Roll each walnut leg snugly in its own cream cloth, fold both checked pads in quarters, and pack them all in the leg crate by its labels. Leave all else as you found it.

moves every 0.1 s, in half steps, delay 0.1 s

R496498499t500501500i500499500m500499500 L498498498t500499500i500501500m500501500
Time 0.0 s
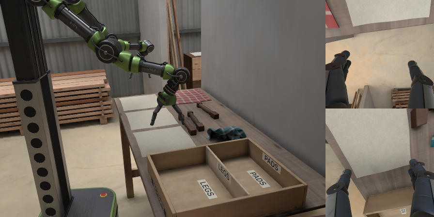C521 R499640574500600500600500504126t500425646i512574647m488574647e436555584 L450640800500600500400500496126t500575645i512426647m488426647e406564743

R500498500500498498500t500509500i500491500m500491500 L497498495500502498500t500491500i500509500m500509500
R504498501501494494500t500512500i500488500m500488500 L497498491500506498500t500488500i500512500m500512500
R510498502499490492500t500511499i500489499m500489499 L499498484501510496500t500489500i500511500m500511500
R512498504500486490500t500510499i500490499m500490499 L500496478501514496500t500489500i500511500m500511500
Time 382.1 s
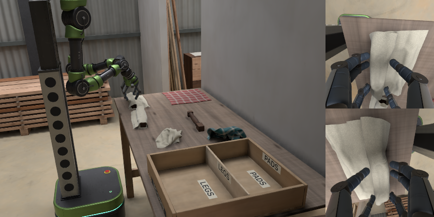C521 R439659729488599508403490477045t500469645i512530647m488531647e373616655 L433659756493599488597509521044t500531646i512470647m488470647e335615776

hold
R500500500499500502500t500501500i500499500m500498499 L498500499499500502500t500499500i500501500m500501500
R502502501499500504500t500503500i500498500m500496499 L500502500500500504500t500497499i500502499m500503499
R504504501500500506500t500500501i500499500m500499500 L504504501500502506500t500499500i500501500m500501500
R504506500498500510500t500501500 L506504500498502510500
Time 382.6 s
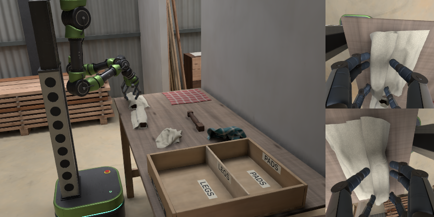C521 R439659729487599507404489476043t500470645i512530647m488529646e374616656 L433659756491599487597511521043t500530645i512470646m488471647e337615775

R504508500497500512500 L506506500497502512500
R504508500497500512500 L504508500497502512500
R502508501497500512500 L502510501497502512500
R500510500497500512500 L502510501497502512500
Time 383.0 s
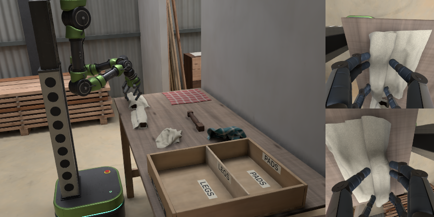C521 R440660729481598506404483476042t500470645i512529647m488529647e376616659 L434660756485598486596518520042t500530645i512471646m488471647e341616774

R500512500497498514500t500499500 L500512500497502514500
R500514500497498514500 L500512500497502514500
R498516499497498514500 L498516499497502514500
R496516499497498512500 L496516499497502512500
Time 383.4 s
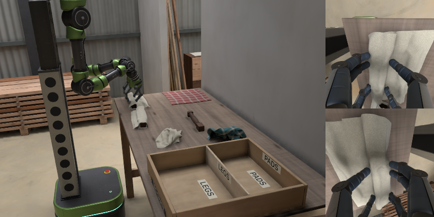C521 R440662729473596504406475476042t500470645i512529647m488529647e378617662 L434662756477596485595525518042t500530645i512471646m488471647e345616773

R496514499498500510500 L496514499498500510500
R496510500 L496510500
R496506500499500504500 L496506500499500504500
hold
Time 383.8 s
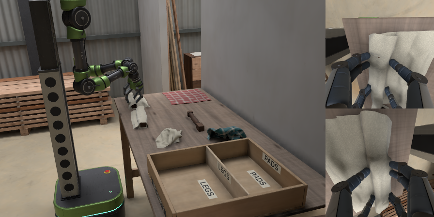C521 R440665729467594503408469476042t500470645i512529647m488529647e380617664 L434665756471594484593531518042t500530645i512471646m488471647e348617773

R498502499
L498502499
hold
Rt500500501
hold
Lt500501500
Rt500505500i500495500m500495500 Lt500495500i500505500m500505500
R496500499 L498500499
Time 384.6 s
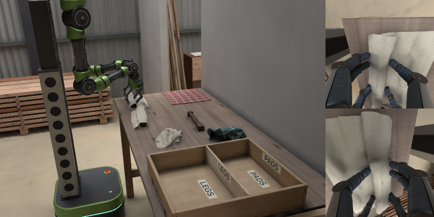C521 R440665729467594503408468476041t500471646i512529647m488529647e380617664 L434665756471594483593532517042t500529645i512471646m488471647e348617773

Rt500505500i500495500m500494500 Li500505500m500505500
Rt500505500i500495500m500494500 L498498499t500496500i500505500m500505500
Rt500505500i500495500m500494500 Lt500495500i500505500m500505500
Rt500505500i500495500m500494500 Li500505500m500505500
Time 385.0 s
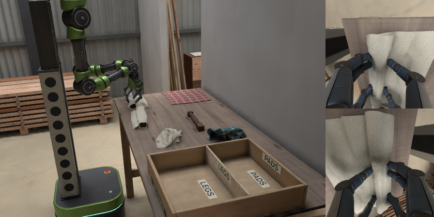C521 R440665729466594502408468476030t500476646i512524647m488523647e380617664 L434665756471594483593532517031t500524645i512476646m488476647e348617773

Rt500501499i500494499m500493499 Lt500495500i500505500m500506500
Ri500493499m500492499 Lt500499500i500506500
Rt500502499m500497499 Li500507499m500507499
Rt500502499i500494499 Li500508499m500508499
Rt500502499i500498499m500497499 Li500508499m500508499
Rt500507498i500494498m500493498 Li500508499m500505499
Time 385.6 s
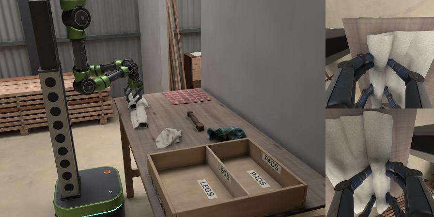C521 R440665729466594502408468476030t500474646i512521647m488520647e380617664 L433665756471594483593532517029t500526647i512479648m488481648e348617773

Rt500504499i500495499m500495499 Li500505498
Rt500501500i500497500m500493500 Lt500490497i500508497m500509497
Rt500505499i500495499m500495499 Lt500485495i500513495m500513495
Rt500511497i500491497m500490497 Lt500482493i500515494m500515494
Rt500501500i500495500m500496499 Lt500482494
Rt500503499i500497499m500495498
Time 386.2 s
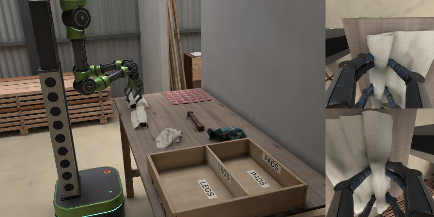C521 R440665729466594502408468476030t500473646i512521647m488520648e380617664 L434665756471594483593532517028t500526646i512480648m488481648e348617773

Rt500508498i500493498m500491497 Li500515495
Rt500514496i500489496m500487496
Rt500516495i500488496m500486495
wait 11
R498498499501500498500 L496498499501500498500
R498498499502500494500 L496498499502500494500
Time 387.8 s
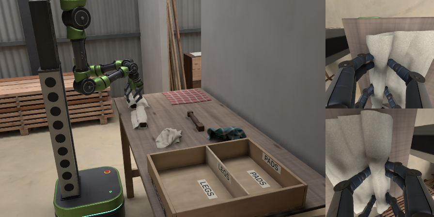C521 R440665729466594502408468476029t500474645i512520647m488519647e380617664 L434665756471594483593532517027t500525645i512480648m488482647e348617773

R496498499502502490500 L494498498504498491500
R492498499504502484500 L493496497503498486500
R490496498506502481500 L491496496504498480500
R490496498505502476500 L489494496505498476500
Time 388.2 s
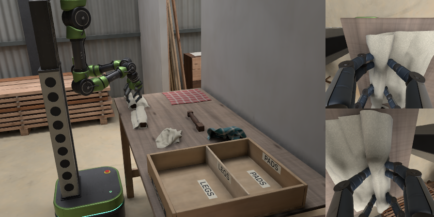C521 R439665729472596504406474476028t500474645i512519647m488519647e378617662 L433665756476596484595526519027t500525645i512480648m488482647e345616773

R488496497507504473500 L488496497507498473500
R488496497507504471500 L488496497507496471500
R488498497508504469500 L488498497506496468500
R488498497506504468500 L488496497506496468500
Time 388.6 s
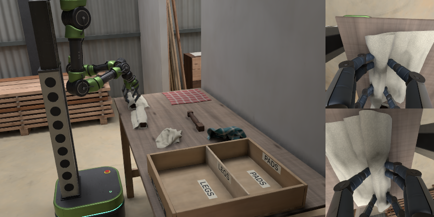C521 R438664729487599508403489477028t500474645i512519646m488518647e373616656 L432664756492599488597510521027t500525645i512481648m488482647e336615775

R488498497507504466500 L486498497506496468500
R488500497507504466500 L488498497508496469500
R489502496507504466500 L489500496508496469500
R489502496506504468500 L489500496506496468500
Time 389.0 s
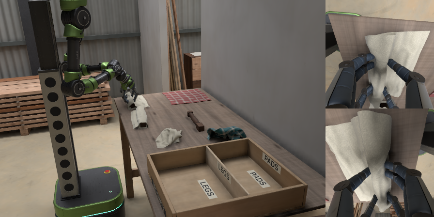C521 R437664728506599512403509479028t500474645i512518646m488518647e369614647 L430664756511599492597491523027t500525645i512481648m488482647e326613780

R489502496506504468500 L489500496506496468500
R488504497508504469500 L488502497506496468500
R490504498509504467500 L488502497506496468500
R491504496509504467500 L489504496506496468500
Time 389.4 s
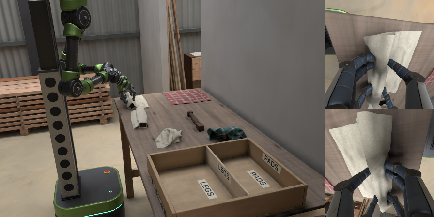C521 R435664728524596516405527482027t500473645i512518646m488518647e368612639 L429664755529596496593473524026t500525645i512481648m488482647e319609786

R491506496507504466500 L491504496506496468500
R491506496507504466500 L491506496506496468500
R492506499506504468500 L490506498506496468500
R492508499508504469500 L493508497506496468500
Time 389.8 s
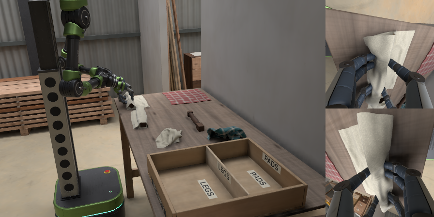C521 R434664728542589519412545485027t500474645i512517646m488518647e372610632 L428664755546589501586455524026t500525645i512482647m488482647e316606795

R492508499508504469500 L493508497508496469500
R494508498507504471500 L494508498507496471500
R496508499506504474500 L494508498506496474500
R496506499504504480500 L496506499504496478500
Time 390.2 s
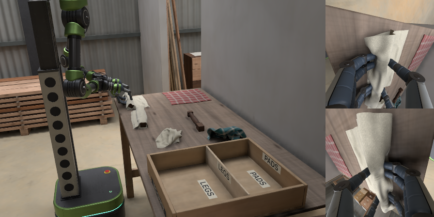C521 R433664727557579522421560488027t500474645i512516646m488518647e377610630 L426664754561579505577440523026t500525645i512482647m488482647e319605803

R498506499504504484500 L498506499502498484500
R498506499503502488500 L500504500501498487500
L500504500
hold
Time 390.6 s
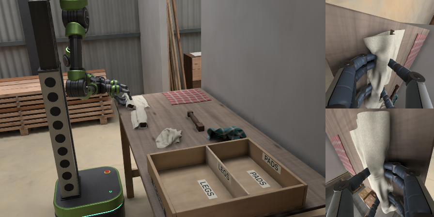C521 R432664727564573523427568490026t500474645i512516646m488518647e380610631 L426664754568573507570432522026t500525645i512482647m488482647e322605806

hold
hold
hold
hold
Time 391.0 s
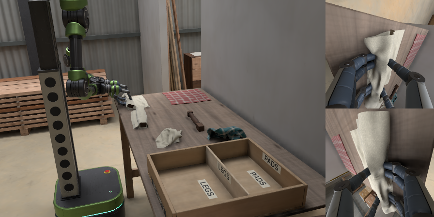C521 R432664727565572523428568490026t500474645i512516646m488518647e380610631 L426665754569572507570432523026t500525645i512482647m488482647e323605807

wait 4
R501502498 L503500499
R501500498 L500498500
R498496499 L498494499
R496494499 L496490499
R493490497 L494488498
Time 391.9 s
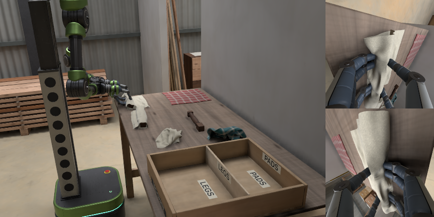C521 R432664727565572523427568490025t500475645i512516646m488518647e380610631 L426664754568573507570432523026t500525645i512482647m488482647e323605807

R491490496 L491488496
R489490496t500511497i500493498m500490497 L488492497
R489492496t500505499i500495499m500494499 L486494497t500496499i500505499m500505499
R486494497t500504500 L486494497t500497500m500504500
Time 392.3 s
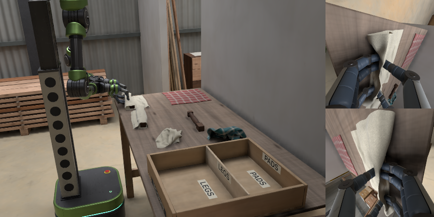C521 R431663727565573523427568491002t500488641i512508643m488506643e381610630 L425663754569572507570432523000t500509641i512494643m488495643e324604809

R486496497t500504500i500496500m500496500 L486496497
R486500497m500496499 L486500497t500496499i500503499m500504499
R486504497t500504499i500496500m500495499 L486504497i500504499m500505499
R486508497t500505498i500496499m500494498 L486508497t500495499
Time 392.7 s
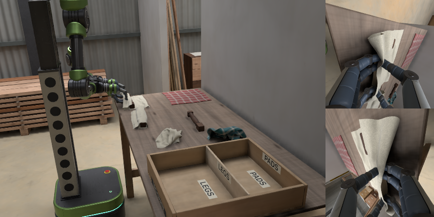C521 R429662726565573523427568491000t500491642i512505643m488504644e383610629 L422662753569572507570432523000t500508641i512495643m488496644e325604811

R489510496i500496499m500493498 L488510497
R491512496t500506498 L491510496i500505498m500506498
R493510497i500496499 L491510496t500494498
R494508498 L493510497i500506498
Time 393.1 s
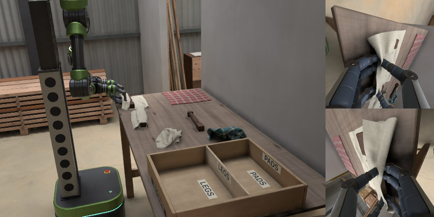C521 R427664726565573523427568491000t500491642i512503644m488503644e384610629 L420663753569572507570432523000t500508642i512496644m488496645e328604813

R494506498t500507497i500495498m500493497 Lm500507497
R496504499m500492497 Lt500493497
Li500506498
hold
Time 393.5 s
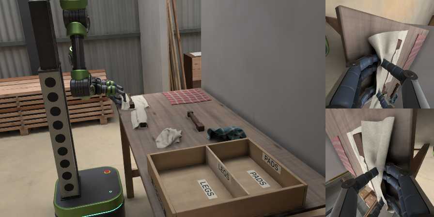C521 R426665726565573522427568491000t500491642i512503644m488503645e385610630 L420665752569572507570432523000t500508643i512496644m488497645e329604813

hold
R500498500t500506498i500497499m500494498 L498498499t500494498i500505498m500506498
R500494500t500505499m500495498 L500494500t500496498i500504498m500505498
R500490500t500504499i500498499 L500490500t500496499i500503499m500504499
R501486498501500498500i500498499m500495498 L500486500501500498500t500497499
R503484499 L500484500
